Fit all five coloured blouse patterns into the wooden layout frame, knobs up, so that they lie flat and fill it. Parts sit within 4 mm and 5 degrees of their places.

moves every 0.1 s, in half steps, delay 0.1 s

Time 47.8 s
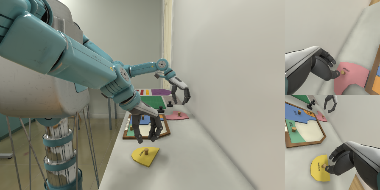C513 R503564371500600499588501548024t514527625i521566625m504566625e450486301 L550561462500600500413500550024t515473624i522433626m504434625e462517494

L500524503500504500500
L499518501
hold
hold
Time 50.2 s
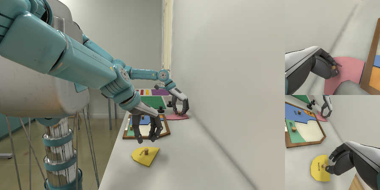C513 R503564371500600499588501548024t514527625i521566625m504566625e450486301 L551575463500600500415500553010t515467624i522441625m504442625e462516494

Lt499500500i499502500m500501500
Lt500497499i499501499
hold
Lt500494499i500502499m500502499
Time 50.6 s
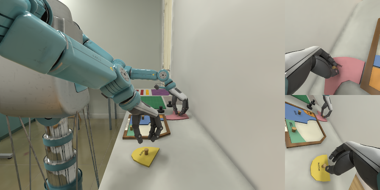C513 R503564371500600499588501548024t514527625i521566625m504566625e450486301 L551575463500600500415500553009t515467625i521443625m504443626e462516494

Lt500495499
hold
hold
L500482500
L499460499
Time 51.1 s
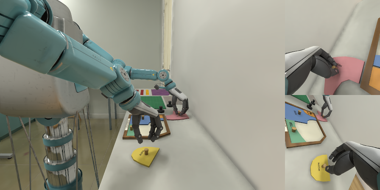C513 R503564371500600499588501548024t514527625i521566625m504566625e450486301 L550573463500600500415500553008t515466624i521443625m504443626e462516494

L496436493500506500500
L487424485500514503500
L476442473500524503500
L469472463499532501500
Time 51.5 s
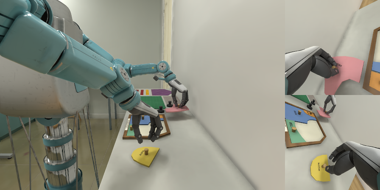C513 R503564371500600499588501548024t514527625i521566625m504566625e450486301 L548560459499600500420499560008t515466624i521443625m504443625e462516497

L464492459499536501500
L464496459500538503500
L464500459500538503500
L464500459500536503500
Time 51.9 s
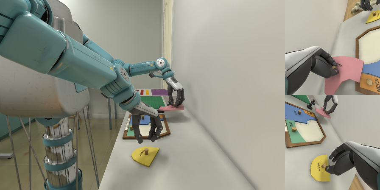C513 R503564371500600499588501548024t514527625i521566625m504566625e450486301 L540559451498600500439499580008t515466624i521443625m504443625e462516496

L464500459500536503500
L466500458499538504500
L466500458499538504500
L464500459500536503500
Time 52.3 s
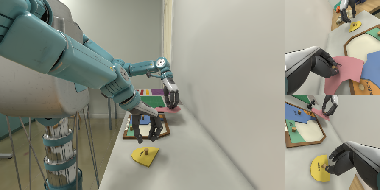C513 R503564371500600499588501548024t514527625i521566625m504566625e450486301 L532559443496600501463498593008t515466624i521443625m504443625e463515493

L463500458501536501500
L463500458503536503500
L464500459501536504500
L466498458500538503500
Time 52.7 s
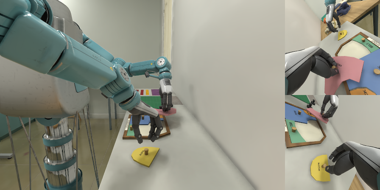C513 R503564371500600499588501548024t514527625i521566625m504566625e450486301 L524559434495600503489496599008t515466624i521443625m504443625e464514489

L466498458500538503500e514482483
L463500458501536501500e517480486
L464500459501536501500e515478482
L463500458501536501500e515476473
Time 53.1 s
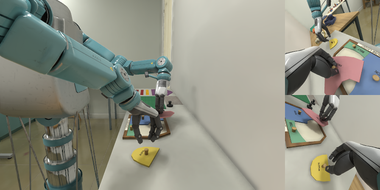C513 R503564371500600499588501548024t514527625i521566625m504566625e450486301 L516559426495600505516495599008t515466624i521443625m504443625e467510485

L463500458503536503500e514474469
L464500459503536503500e514474466
L464504459501536501500e513476462
L467510462501534501500e507478459
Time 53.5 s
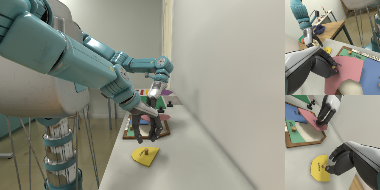C513 R503564371500600499588501548024t514527625i521566625m504566625e450486301 L509560417496600508542494591008t515466624i521443625m504443625e470505478

L473526470501526501500e503482458
L481540479501518501500e500488460
L491540489500510500500e498494470
L497530497e497498480
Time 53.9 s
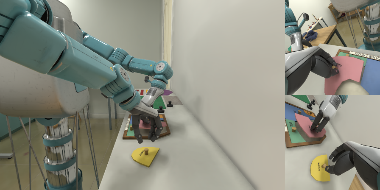C513 R503564371500600499588501548024t514527625i521566625m504566625e450486301 L504566412496599510554494584008t515466624i521443625m504443625e470502470

L500516500e497498492
hold
hold
hold
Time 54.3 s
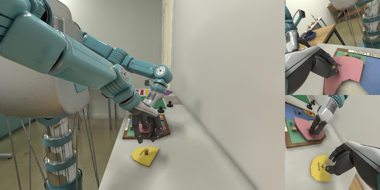C513 R503564371500600499588501548024t514527625i521566625m504566625e450486301 L504568412497599510555494584008t515466624i521443625m504443625e469502469

hold
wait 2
R500516500 L500504500504502499500
R500534500 L501508499508504497500
R500542500 L501508499508504497500
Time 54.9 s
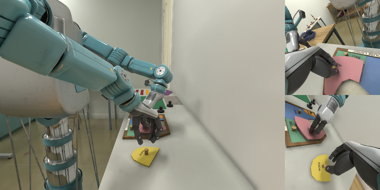C513 R503567371500600499588501548024t514527625i521566625m504566625e450487302 L504569413498599512556491583008t515466624i521443625m504443625e469501466

R500538500 L501506499506502497500
R500530500 L500506500
R500522500 L501508501501500499500e503492497
R500512500
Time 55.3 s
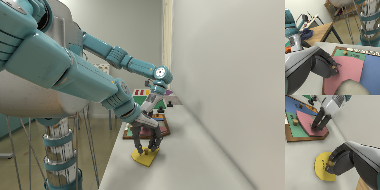C513 R503574371500600499588501548024t514527625i521566625m504566625e451491303 L505571413499599515556488582008t515466624i521443625m504443625e469500465

L503502500
L500502497
L503502497
R500500500 L503506497497500497500
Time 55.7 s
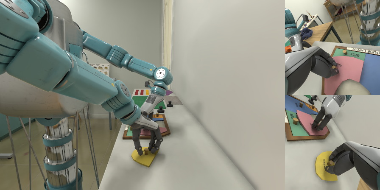C513 R503574371500600499588501548024t514527625i521566625m504566625e451491303 L505571412499599515556488582008t515466624i521443625m504443625e469499463

L500508500493500496500
L499510504491500494500e506514542
L497508503493500496500e506508537
L499504501496500496500e504504521
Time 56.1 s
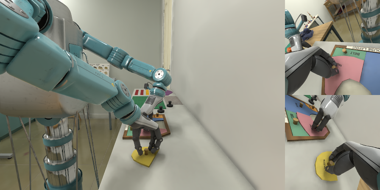C513 R503574371500600499588501548024t514527625i521566625m504566625e451491304 L505573412503599510556490582008t515466624i521443625m504444625e470501469

Le501504510
L500500500
L500502500
hold
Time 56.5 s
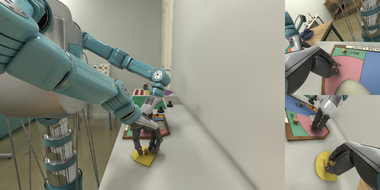C513 R503575371500600499588501548024t514527625i521566625m504566625e451491304 L505574413504599509556490582007t515466624i521443625m504444625e470502471

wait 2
Rt501507499i500496500m501495500 L500498500t500498500i500501500m500501500
L500496500t500501500i500499500m500501500
Rt501506500i500496500m500495500 L500494500m500499500
Rt500504500i500496500m500495500 L500494500t500502500i500498500m500498500
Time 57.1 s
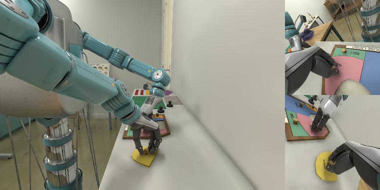C513 R503574371500600499588501548014t515533624i521562625m504562625e451491304 L505573412504599509556490582009t516467625i521442625m504443626e470502471

Rt500503500i500496500m500495500 Lt500502500i500497500m500497500
Rt500504500i500496500m500495500 L500498500t500503500i500497500m500497500
Rt500502500i500495500m500495500 Lt500506500i500493500m500492500
Ri500499500m500499500 Lt500504500
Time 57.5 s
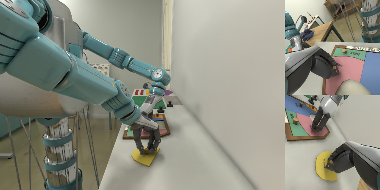C513 R503574371500600499588501548009t515534625i521559626m504557626e451491304 L505572412504599509556490582016t515470625i521438625m504439626e470501471

Rt500503499i500499499m500500499
hold
hold
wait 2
R500482500 L500482500
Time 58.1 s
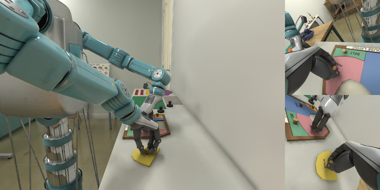C513 R503575371500600499588501548008t515535624i522559625m504558625e451491304 L505572412504599509556490582024t515472625i521434626m504434626e470501471

R500460503 L500462503
R503432511500498500500 L500436517
R506420525500494500500 L499426535499500501500e523464571
R514440556501490501500 L495444565497500503500e517470593
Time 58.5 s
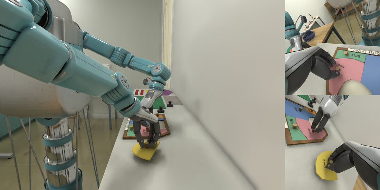C513 R503564372500600499587501549008t515535624i522559625m504558625e451486302 L505563415504599509556490582024t515472625i521434626m504434626e474497481

R522472589501484504500e562518542 L491474592497500503500
R526494605500480506500e578528560 L492492608497500503500
R526498607500480503500e577528570 L494492609496500501500
R525502606500482503500 L491494606494500503500e471508592
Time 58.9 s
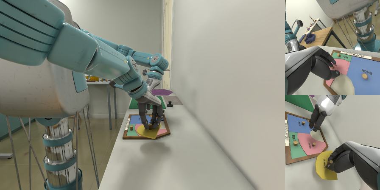C513 R508559391497600499581503559008t515535624i522559625m504558625e465491313 L504557434503600507556492583024t515472625i521434626m504434626e473496504

R525500606500482503500 L491494606e467506585
R526500607501480504500 L491496609497500503500
R525502606501480504500 L491494609
R526504602501482501500 L492494608497500503500
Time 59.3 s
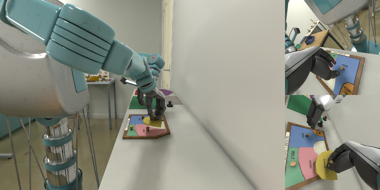C513 R514559413494600499572505569008t515535624i522559625m504558625e479495331 L503556456502600504556496583024t515472625i521434626m504434626e466496521

R523512593501484501500 L491494606
R516530566501488501500 L491494606496500501500
R509544537500492500500 L492494605
R503544514 L492494596497500503500
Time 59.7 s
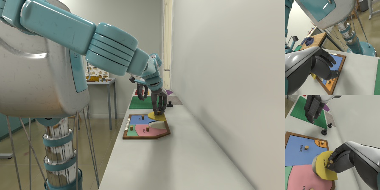C513 R518563430493600498564506577008t515535624i522559625m504558625e484499345 L501554479501600501556498583024t515472625i521434626m504434626e458494534

R500532503 L492494582
L495498559499500501500
L497500540
R501500499 L499500518
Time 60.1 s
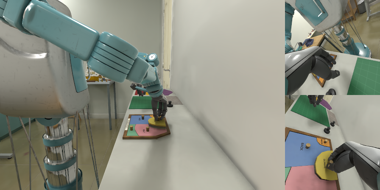C513 R518569431493600498563506577008t515535624i522559625m504558625e483501346 L500553494500600500556500583024t515472625i521434626m504434626e454492540

hold
hold
hold
hold
R499504501497500503500
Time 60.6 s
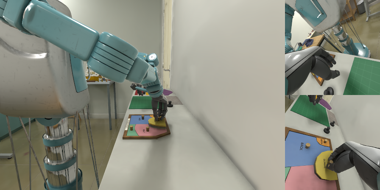C513 R518569430493600498563505577008t515535624i522559625m504558625e483501346 L500553496500600500556500583024t515472625i521434626m504434626e454492540

R500508503494500506500
R500508503494500506500
R501508501e507492510
R500508500499500501500e504496507
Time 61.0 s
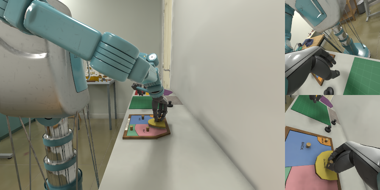C513 R518571431490599495563510577008t515535624i522559625m504558625e485500348 L500553496500600500556500583024t515472625i521434626m504434626e454492540

R500510500
R500508500
hold
R503502500
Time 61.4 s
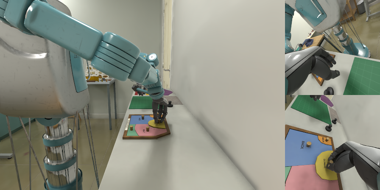C513 R518572431490599495563510577008t515535624i522559625m504558625e485500349 L500553496500600500556500583024t515472625i521434626m504434626e454492540

R506502500
R503504500500500497500
R500504500501500493500
R497506500500500492500
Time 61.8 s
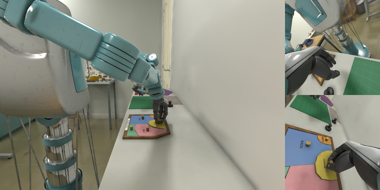C513 R519573431492600495563509577008t515535625i522559625m504558625e484501349 L500553496500600500556500583024t515472625i521434626m504434626e454492540

R497504500500500492500
R497504500
hold
hold
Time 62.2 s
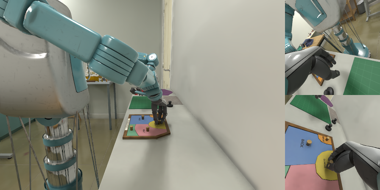C513 R519574431496600495564507577008t515535624i521559625m504558625e483502348 L500553496500600500556500583024t515472625i521434626m504434626e454492540

R500502500
hold
hold
Rt500503499m500499500
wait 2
R500500500t500501500
R500498500t500499500i500499500m500501500
R500496500i500501500
R500494500t500498500i500502500m500502500
Rt500498500i500503500m500503500
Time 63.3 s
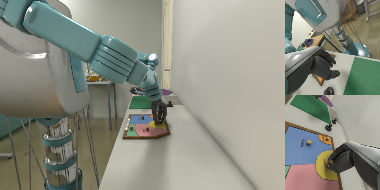C513 R519573431496600495564507577010t515534624i522560625m504559625e484502348 L500553496500600500556500583024t515472625i521434626m504434626e454492540

Rt500497500i500504500m500504500
Rt500494500i500506500m500507500
Ri500504500
hold
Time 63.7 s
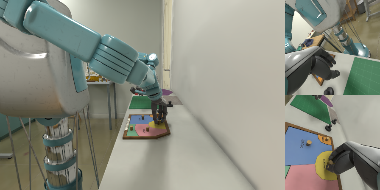C513 R519573431496600495564507577021t515529624i522566625m504565625e484502348 L500553496500600500556500583024t515472625i521434626m504434626e454492540

hold
hold
R500482500t500495500i500505500m500505500
R500460500t500489500i500511500m500510500
R499430501t500484500i500516500m500515500
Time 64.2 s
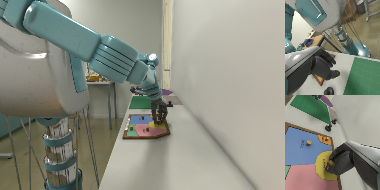C513 R519570431496600495564507577028t515526624i522568625m504569625e484500347 L500553496500600500556500583024t515472625i521434626m504434626e454492540

R490410501t500487500m500512500
R469406500e513454479
R446414500
R434432499
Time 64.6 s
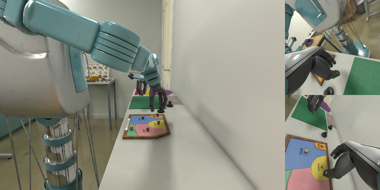C513 R514553431496600495564506577055t515512624i522582625m504582625e486492343 L500553496500600500556500583024t515472625i521434626m504434626e454492540

R435448500
R452464500
R469478500
R484490502
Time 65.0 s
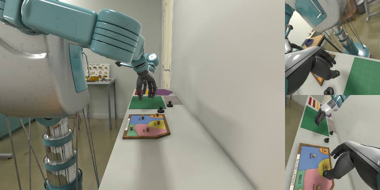C513 R503542431496600495564506577056t515511624i522582625m504583625e486490341 L500553496500600500556500583024t515472625i521434626m504434626e454492540

hold
hold
R500500500
hold
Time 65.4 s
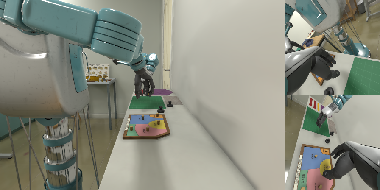C513 R501542432496600495564507577056t515511624i522582625m504583625e487490342 L500553496500600500556500583024t515472625i521434626m504434626e454492540

hold
hold
hold
hold
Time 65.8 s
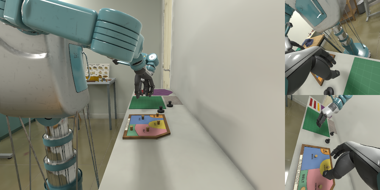C513 R501542431496600495564507577056t515511624i522582625m504583625e486490342 L500553496500600500556500583024t515472625i521434626m504434626e454492540

hold
hold
hold
hold
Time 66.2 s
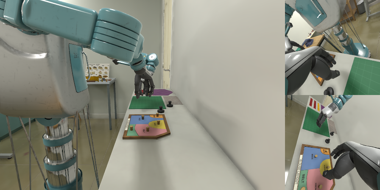C513 R501542431496600495564507577056t515511624i522582625m504583625e486490342 L500553496500600500556500583024t515472625i521434626m504434626e454492540

done
